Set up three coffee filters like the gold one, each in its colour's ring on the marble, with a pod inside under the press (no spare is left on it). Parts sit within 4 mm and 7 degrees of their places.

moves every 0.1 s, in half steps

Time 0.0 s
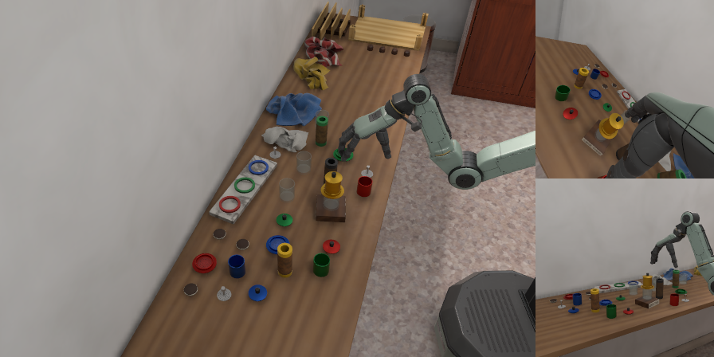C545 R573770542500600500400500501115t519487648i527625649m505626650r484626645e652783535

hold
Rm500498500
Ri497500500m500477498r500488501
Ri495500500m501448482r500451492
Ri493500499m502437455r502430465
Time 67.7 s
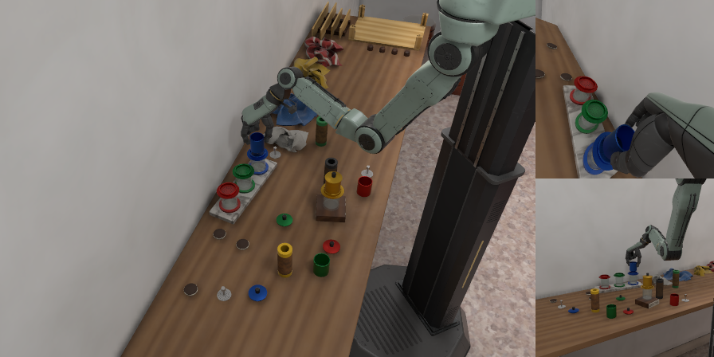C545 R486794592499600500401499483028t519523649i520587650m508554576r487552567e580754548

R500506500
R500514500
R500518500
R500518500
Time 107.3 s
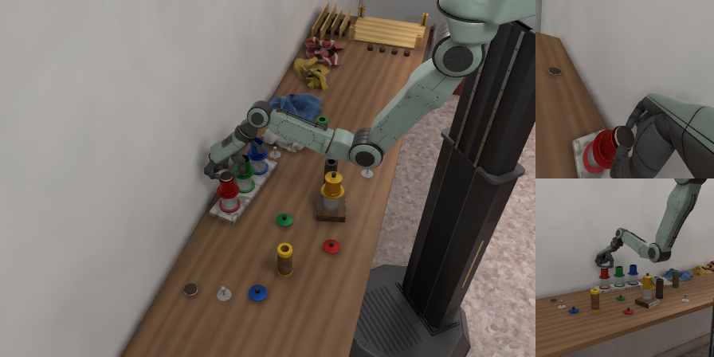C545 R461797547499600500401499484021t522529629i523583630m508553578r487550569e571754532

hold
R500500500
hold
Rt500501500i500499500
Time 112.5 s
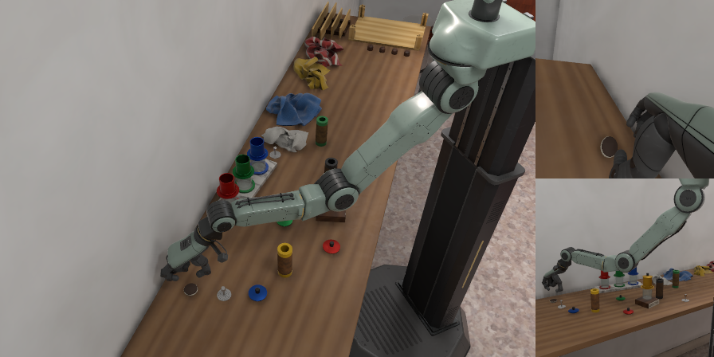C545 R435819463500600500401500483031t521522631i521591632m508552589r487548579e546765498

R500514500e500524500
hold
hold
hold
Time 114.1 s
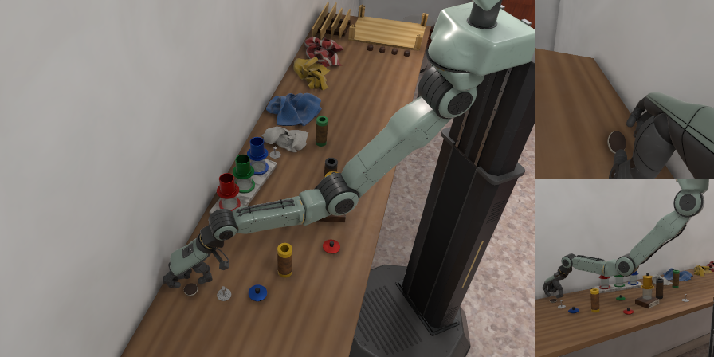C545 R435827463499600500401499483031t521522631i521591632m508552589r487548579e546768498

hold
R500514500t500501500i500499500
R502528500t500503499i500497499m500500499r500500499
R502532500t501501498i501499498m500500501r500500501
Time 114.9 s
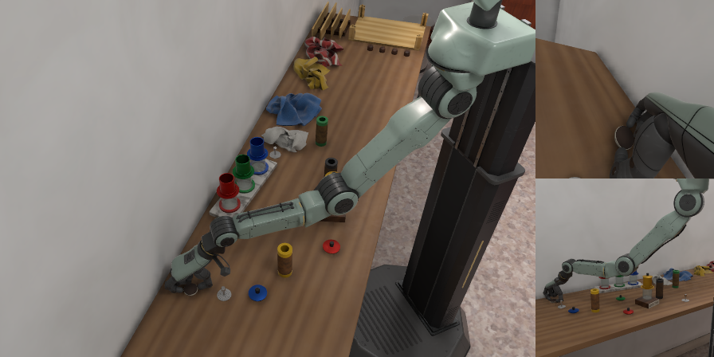C545 R435835463499600499401499483027t521525630i522588631m508553588r487548578e546768498

Rt501499499m500500501r500500501
hold
hold
Rt500504500i500497500
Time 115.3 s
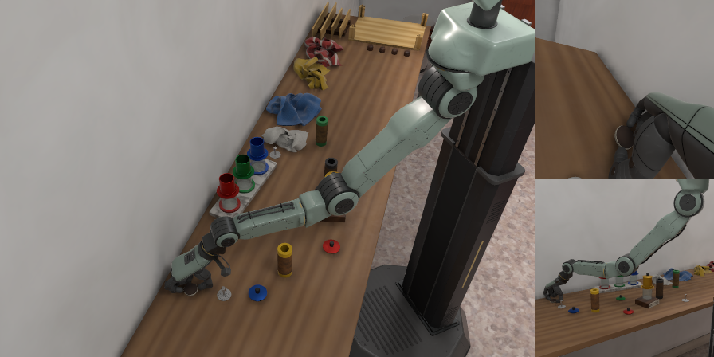C545 R435835463499600499401498483027t522524629i522589630m508553589r487548579e546768498

Rt500505500i501495500
hold
Rt500503500i500495500
Rt500499500i500499500
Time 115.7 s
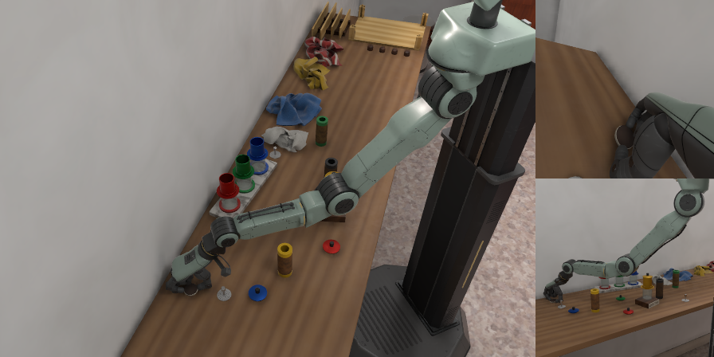C545 R435835463499600499401499483021t522528629i523584630m508553589r487548579e546768498

Rt500501499i500498499m500500498r500500498
R500496500t500502499m500500496r500500496
R500482500t500503499i500497499
R501462508t500503500m500500496r500500496
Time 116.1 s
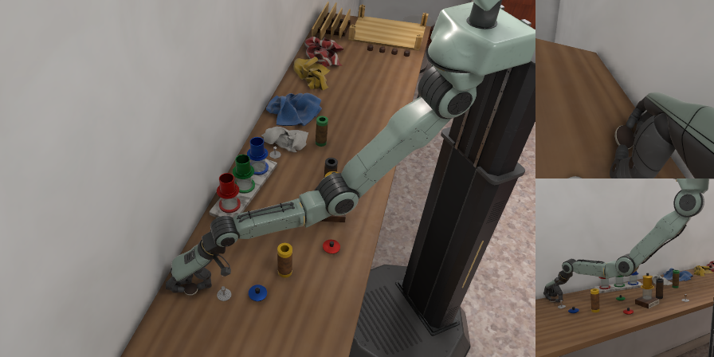C545 R435834463499600500401499483021t522528628i523584630m508553586r487549576e547768498

R505448525500498500500i500496500m500500496r500500497
R509452541m500500496r500500497
R511464556500496500500t500504499m500500496r500501497
R515478564m500500496r500501497
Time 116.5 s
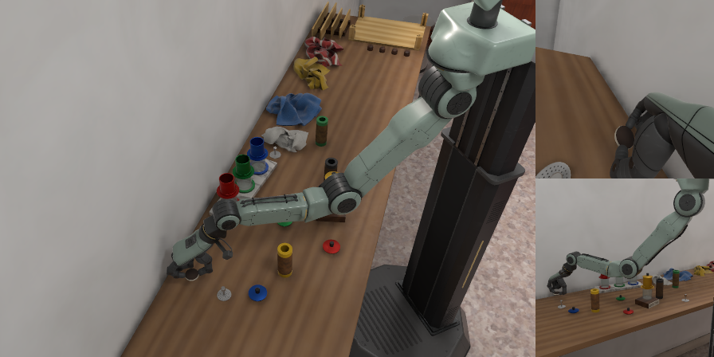C545 R437824472498600499402498482021t522528629i523583630m508553581r487549572e550772503

R514486568500496498500
R514490568m500501499r500501498
R513490564500498500500
R510494550500498500500
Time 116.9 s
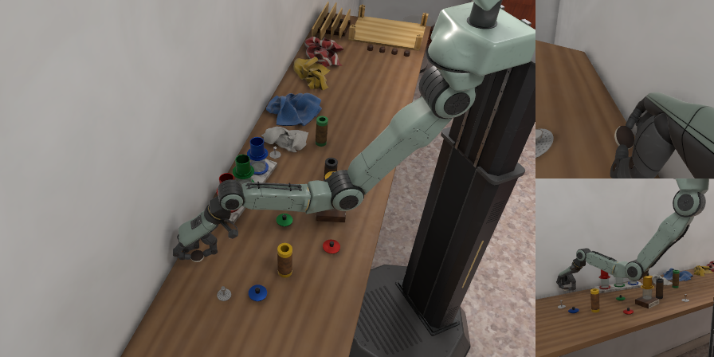C545 R439821485499600499402498480021t522529629i523584631m508553578r487550569e554776510

R506496533
R504498517
R501500506
R500500502
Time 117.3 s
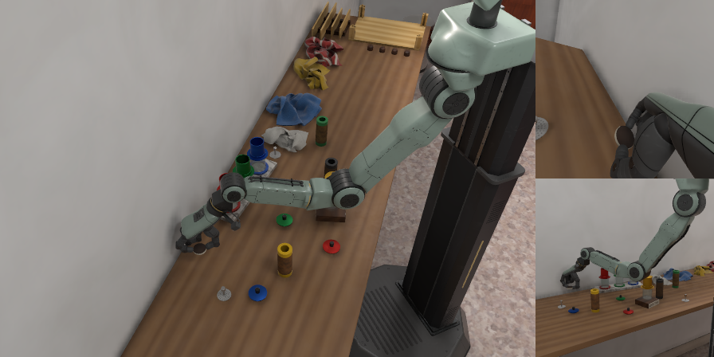C545 R441820491498600499402498479021t522529629i523584631m508554578r487550569e555777512

hold
hold
R500496500
R500482500e500482500
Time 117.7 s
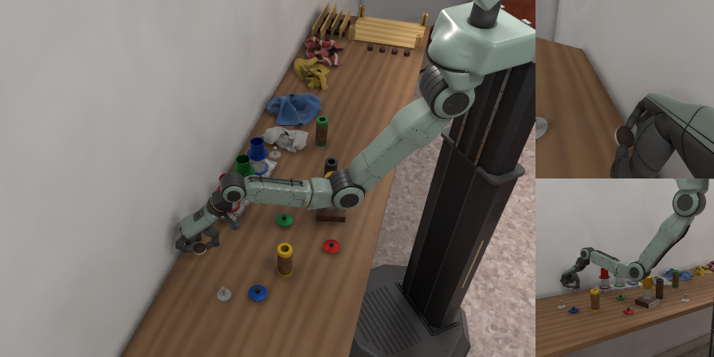C545 R441820491499600499402499479021t522529629i523584631m508554578r487550569e554777512

R500466500e500464500
R500452500e498456500
R502448500e498458500
R500452500e498458500
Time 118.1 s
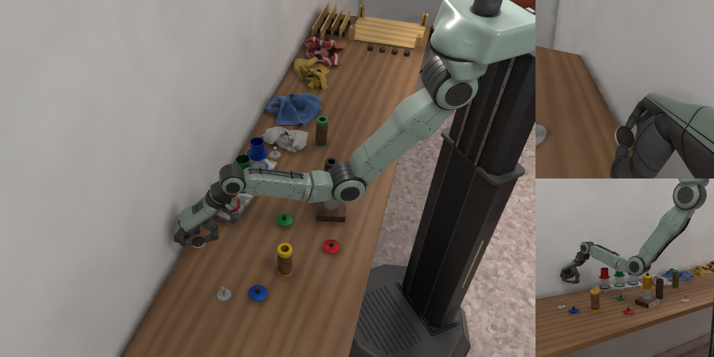C545 R441810491499600499402498479021t522529629i523584631m508554578r487550569e554769512

R500460500e498458500
R500466500e500458500
R500476500e502464500
hold
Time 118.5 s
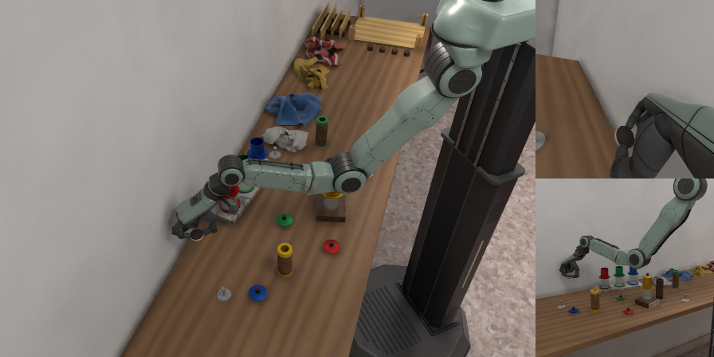C545 R441803491499600499402498479021t522529629i523584631m508554578r487550569e554760512

hold
hold
hold
hold
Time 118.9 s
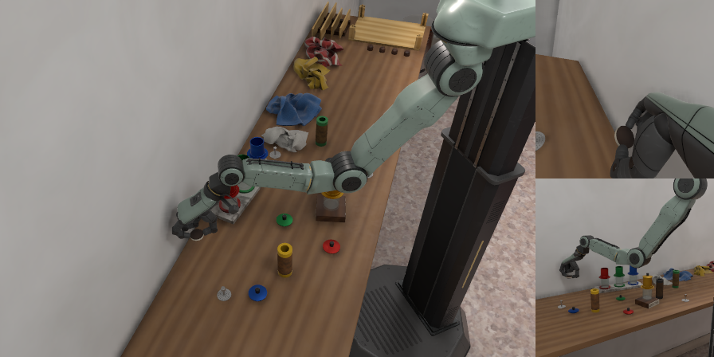C545 R441803491499600499402499479021t522529629i523584631m508554578r487550569e554759512

B498500503
B488500513
B474499530
R506494501500498500500 B462498550
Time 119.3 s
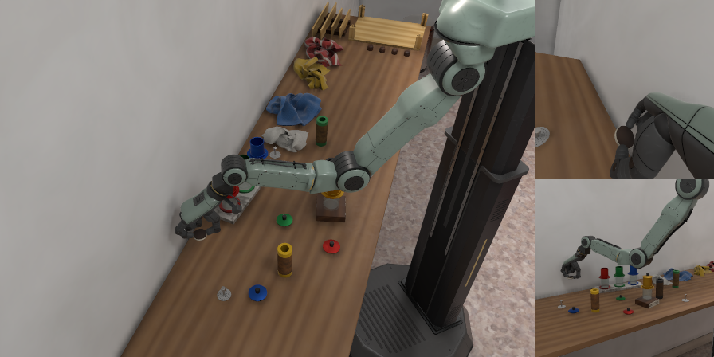C545 R445804490499600499403499478021t522529629i523584631m508554578r487550569e560759513

B458497558
R508494497 B462497553
B473497540
B488498522
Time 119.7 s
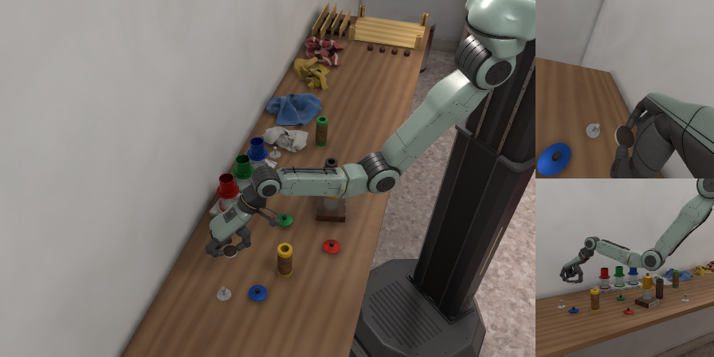C545 R469802472498600499407498464021t522529629i523584631m508554578r487550569e577759510

R488508501
R492506501
hold
hold
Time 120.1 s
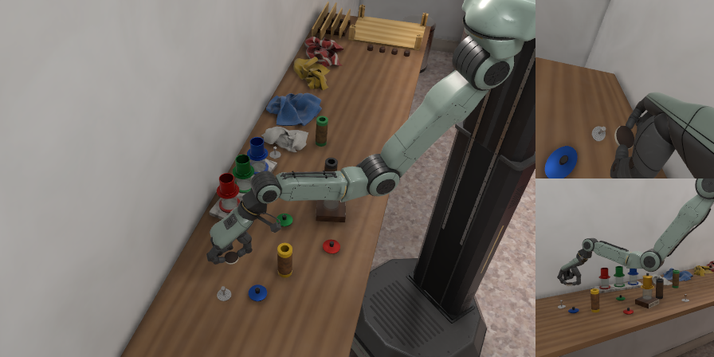C545 R468803469499600500407499463021t522529629i523584631m508554578r487550569e577759509

Rt501503499
Ri500496498
hold
hold
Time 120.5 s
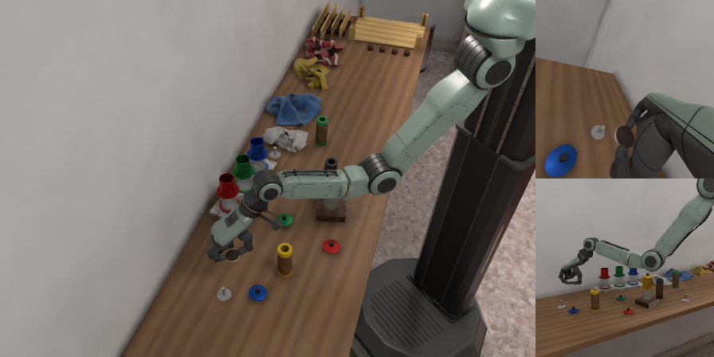C545 R468803470499600499407499463021t523529629i523583630m508554578r487550569e577759509

hold
R504496515500502500500 B500500500
R506494531500504500500
R508492551500506500500
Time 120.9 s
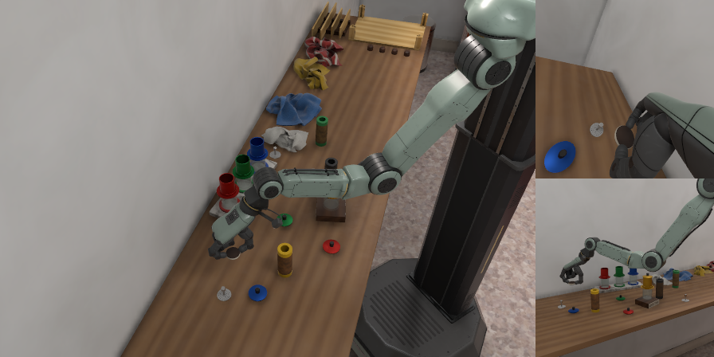C545 R469803474499600499407499464021t523529629i523583630m508554578r487550569e578760510

R508488567500508500500
R513484590500512500500
R516482607500514500500
R518482617500516500500
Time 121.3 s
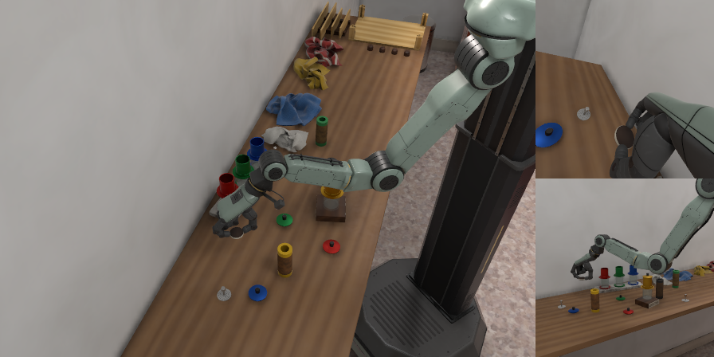C545 R472799493498600499404498472021t523529629i523583630m508554578r487550569e583764518

R518480623500516500500
R517480625502516498500
R517480625502516498500
R520480623500516498500
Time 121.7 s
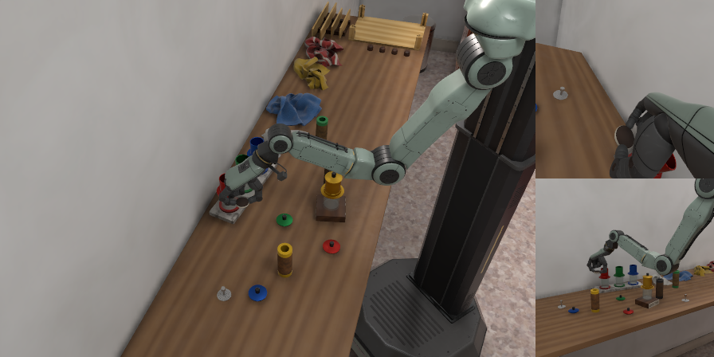C545 R475795520498600499401498484021t523529629i523583630m508554578r487550569e587767527

R519480625500516498500
R517478625502518500500
R518480623502518500500
R518480623502516498500
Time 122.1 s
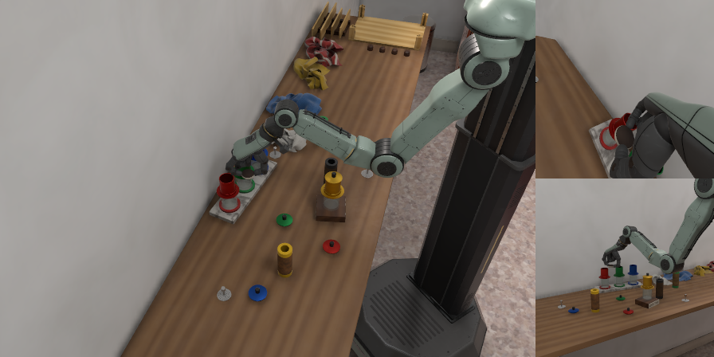C545 R480791547498600499400498497021t523529629i523583630m508554578r487550569e588767536

R518480623502516498500
R517482625502516500500
R518488623500516500500
R516494617500516500500
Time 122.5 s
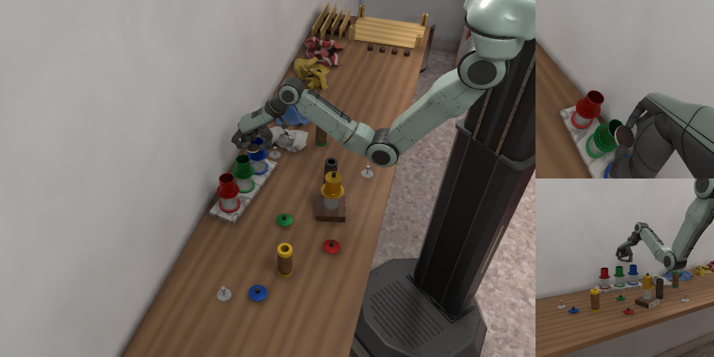C545 R484787575498600499400498509021t523529629i523583630m508554578r487550569e587765546

R516504607502514500500
R513520580502510498500
R506530549502508500500
R504530521502504500500
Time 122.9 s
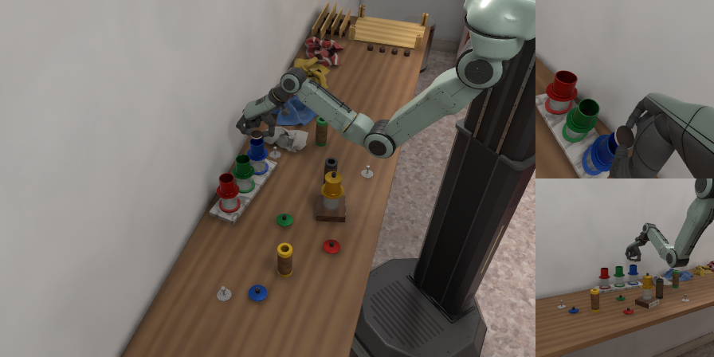C545 R486790593499600500402499518021t523529629i523583630m508554578r487550569e588763552

R502522504
R500512498
hold
R500500500
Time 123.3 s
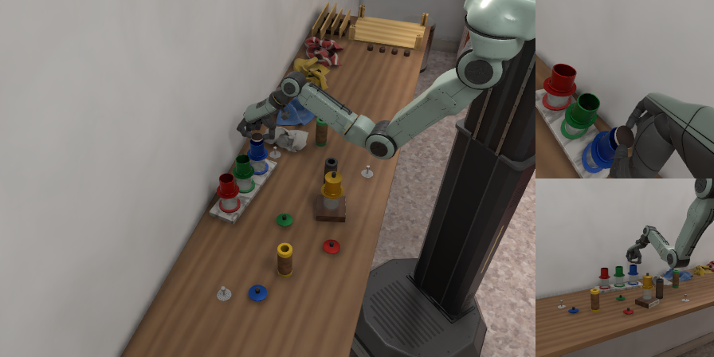C545 R486794593499600500402499518021t523529629i523583630m508554578r487550569e589764552

hold
R500500500
hold
hold
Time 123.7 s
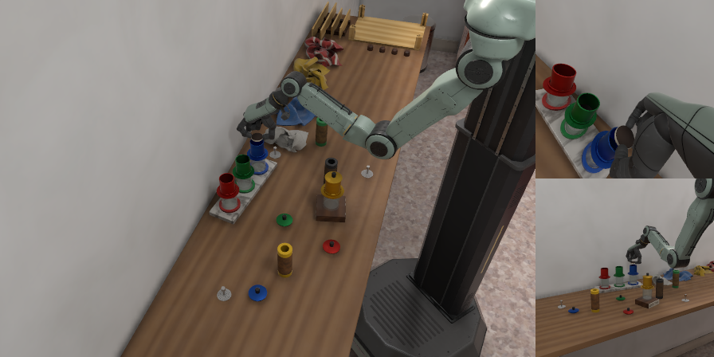C545 R486794594499600500402499518021t523529629i523583630m508554578r487550569e589764552

R500506500
R500514500
R500514500
R500508500
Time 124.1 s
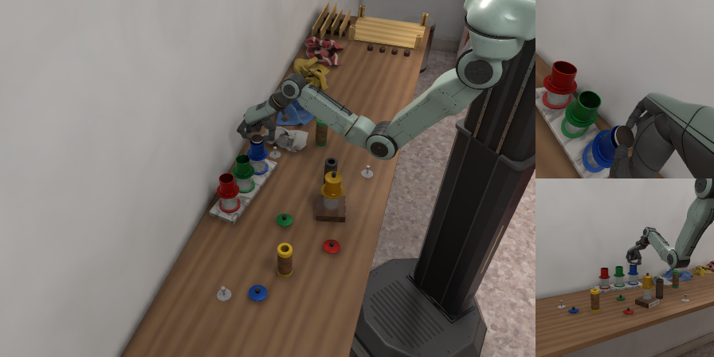C545 R486796594499600500402499518021t523529629i523583630m508554578r487550569e589764552

R500504500
hold
hold
Rt500502500
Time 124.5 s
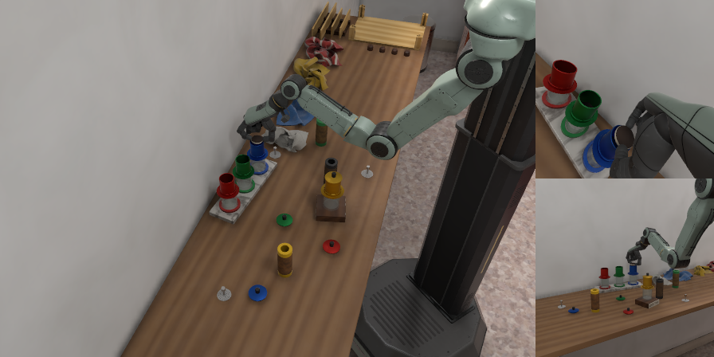C545 R486797594499600500402499518021t523529629i523583630m508554578r487550569e589764552

Rt500501500i500499500
Rt500499500i500501500
hold
R500500500500498500500t500499500i500501500
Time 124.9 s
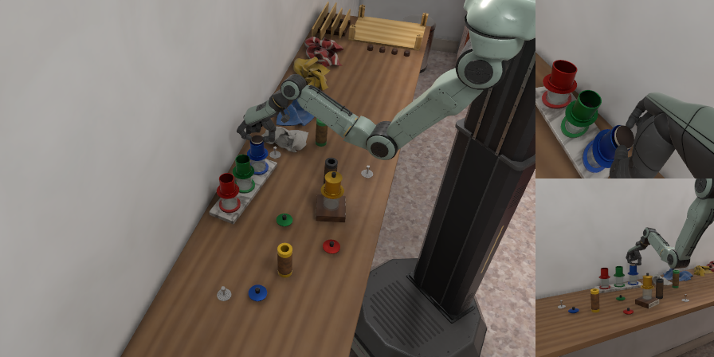C545 R486797594499600500402499518023t523528629i522585630m508554578r487550569e589764552

R500498500t500499500i500501500
R500484500t500496500i500503500
R502470502500502500500t499494501i499505501m500499503r500499503
R510460513m500499506r500499506
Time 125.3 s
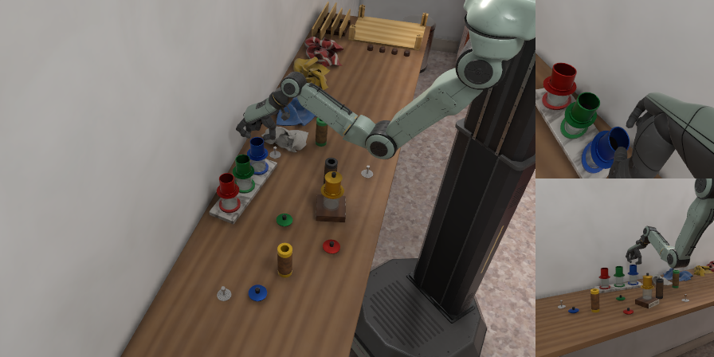C545 R486793594499600501402499518028t522524629i522588631m508553579r487550570e588763552

R519458524t499498501i499503501m500499508r500499507
R528470538498500498500m500500507r500499506
R535484546m500500505r500499504
R536494551r500500503
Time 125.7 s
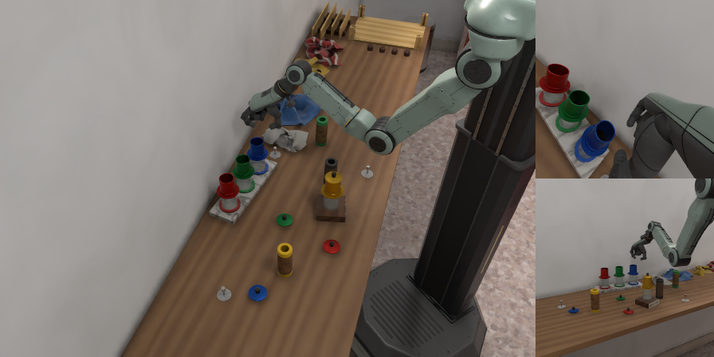C545 R492787601499600500402499518031t521521630i521591632m508552588r487548578e589762556

R533498546r500500502
R524500535
R516500520
R507500509
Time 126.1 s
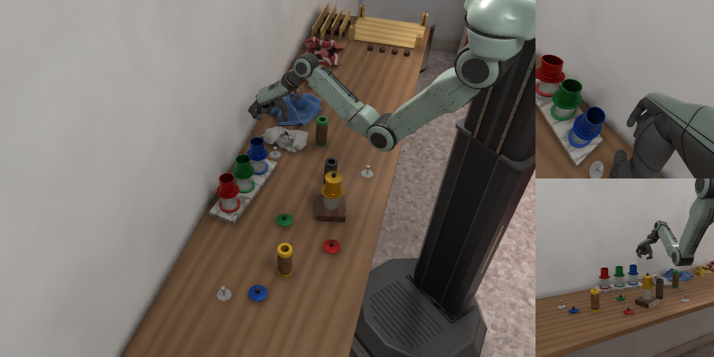C545 R498787609499600500402499518031t521521630i521591632m508552589r487548580e591762560

hold
hold
hold
Rt500500501i500501502m500500501
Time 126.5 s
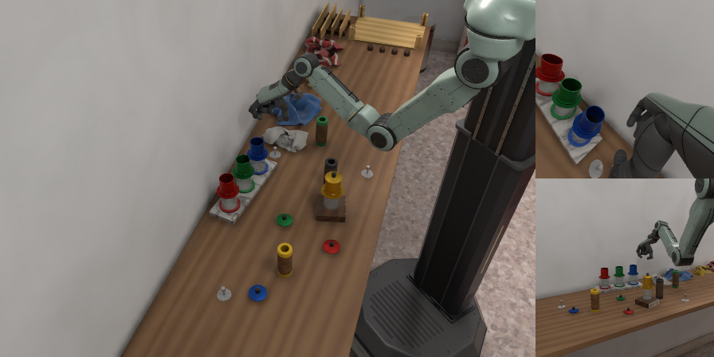C545 R498787610499600500402500518031t521521630i521591632m508552589r487548580e591762560

Rt501495509i501509511m499501514
Rt501483516i502521517m498511537
Rt501472516i506528514m499545554
Rt498473508i506519506m501562544
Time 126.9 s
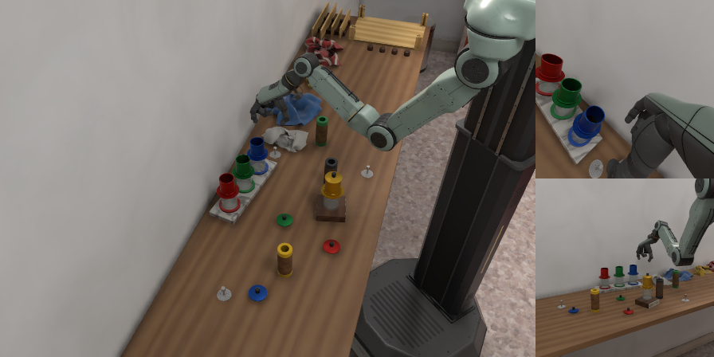C545 R498787610500600500402500518068t523504647i524615650m506566630r487548580e591762560

Rt498485501i507507501m502552520
Rt498494498i504504499m502530502
Rm501515499
hold
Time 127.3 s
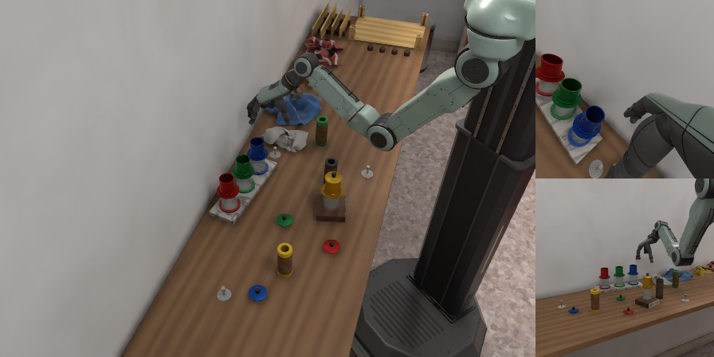C545 R498787610500600500402500518115t520488648i530624650m508622650r487548580e591762560

R502500500
hold
Rt499507501i500498500m500497500
Rt499511501i500495500m500494500
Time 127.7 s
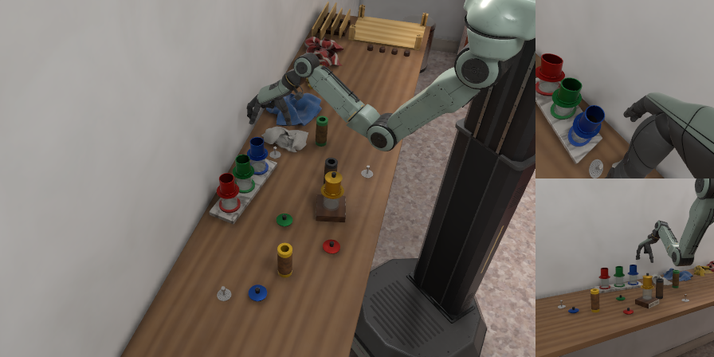C545 R498787610499600500402500518115t520489648i530622650m508625650r487548580e591762560

Rt500513501i500493500m500491500
Rt500511500i501494498m500490500
Rt500511500m500489500
Rt500511500i500495499m500489500
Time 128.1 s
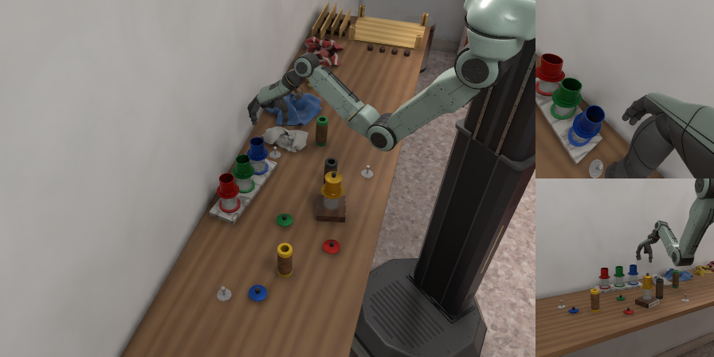C545 R498787610500600500402500518088t520505648i531611650m508612650r487548580e591762560

Rt500511500i500493500m500489500
Rt500511500i500490500m500490500
Rt500510500i500490500m500490500
Rt500509500i500490500m500490500
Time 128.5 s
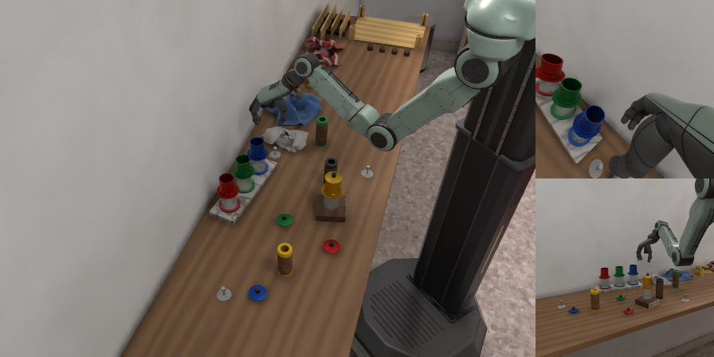C545 R498787610500600500402500518062t520519649i531601650m508599650r487548580e591762560

Rt500508500i500489500m500489500
Rt500508500i500489500m500489500
Rt500508500i500489500m500489500
Rt500502500i500490500m500495500
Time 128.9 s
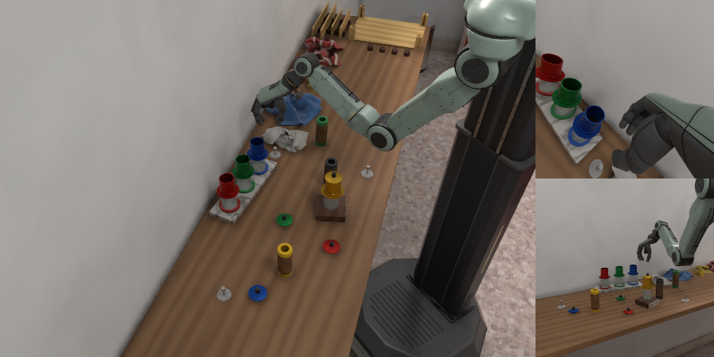C545 R498787610500600500402500518041t520527649i531589650m508586650r487548580e591762560

Rt500502500i500495500m500496500
Rt500499500i500501500m500499500
Rt500505499i500499500m500497499r500500498
Rt500501500i500498500m500499500r500500501
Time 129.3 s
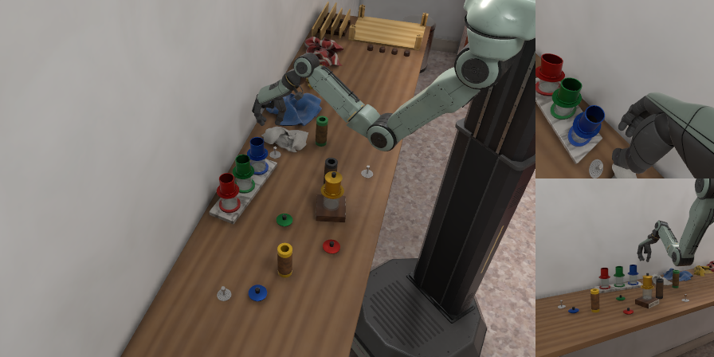C545 R498787610500600500402500518033t520530648i531583650m508581650r487548579e591762560

Rt500501500i500499500m500499500r500500501
Rt500498500m500501500r500500501
R500502502t500499500i500499500m500501500
R503516504t500501500
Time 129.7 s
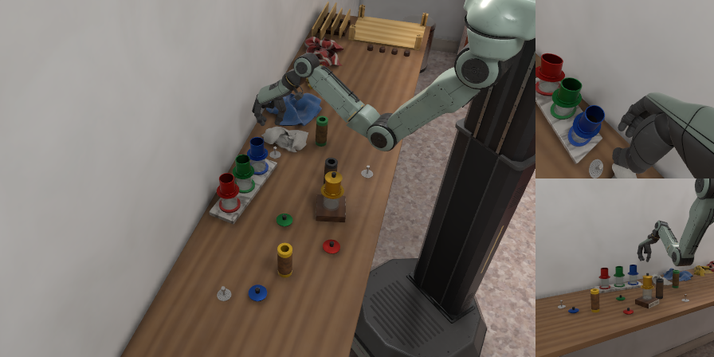C545 R498787610500600500402500518032t519531648i531582650m508581650r487548580e591762560

R507532507t500501500i500499500
R511552511
R512568516
R514582516
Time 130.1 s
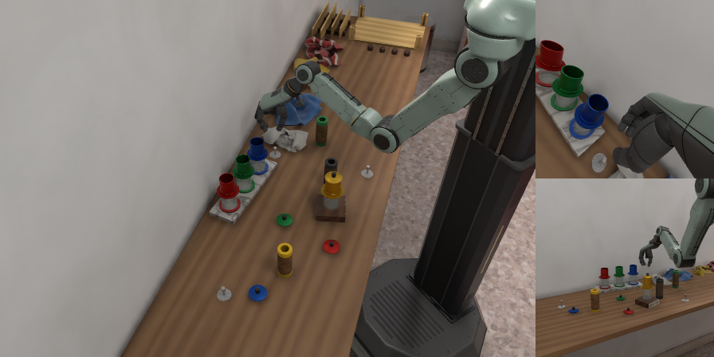C545 R500798612500600500402500518030t520532648i531581650m508581650r487548580e594764559

R514582516
R512572514
R507558509
R504538502
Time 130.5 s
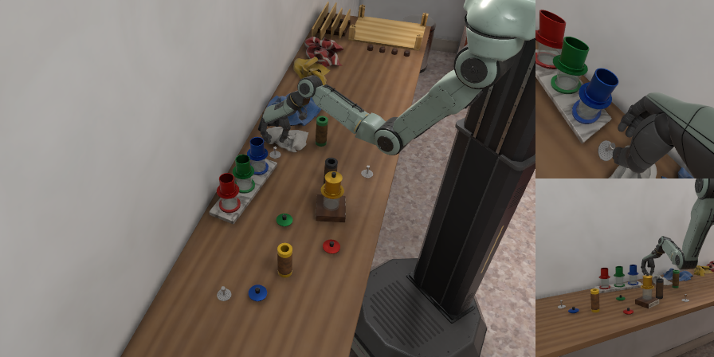C545 R502814615500600499402500518030t520532648i531581650m508581650r487548580e597766558

R502522500
R500508500
R500502500
hold
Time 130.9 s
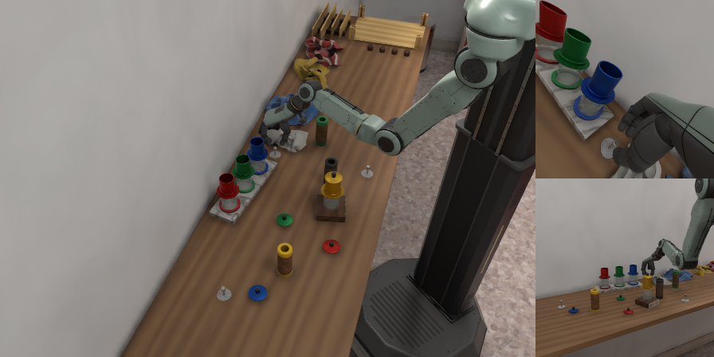C545 R503817615500600500402500518030t520532648i531581650m508581650r487548580e598766558

hold
hold
R500510498t500501500i500498500m500498500
R498520498t500504500i500495500m500495500
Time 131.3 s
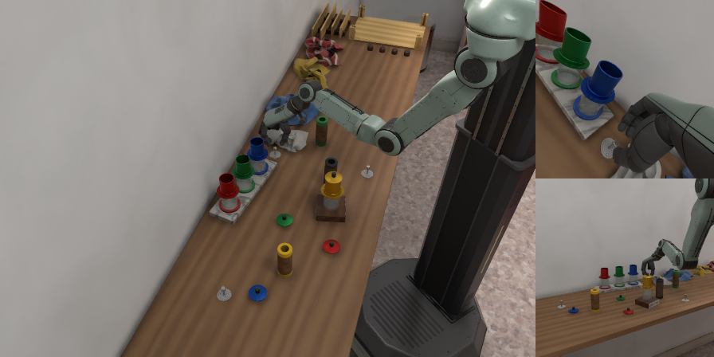C545 R503817615500600500402500518030t520532648i531580650m508581650r487548580e598766558

R498526500
R500524500t500504500i500495500m500495500
R500522500t500503500i500495500m500495500
R500518500t500503500i500495500m500495500
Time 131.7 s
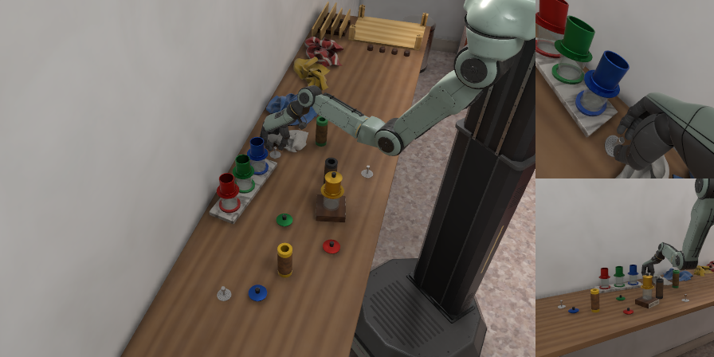C545 R502823615500600500402500518018t520536648i531574650m508574650r487548580e598766558

R500512500t500503500i500495500m500495500
R500508500t500503500i500495500m500495500
Rt500504500i500495500m500495500
Ri500494500m500495500
